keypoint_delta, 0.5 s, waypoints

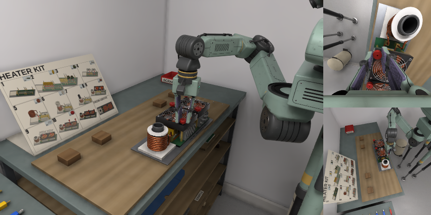R 93 383 745, 0 100 0, -94 0 35, 22. Base. Camera 514, 2 42 91, 100 -4 0

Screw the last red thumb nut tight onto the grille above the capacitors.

R500501500505500551494499451 B500500500
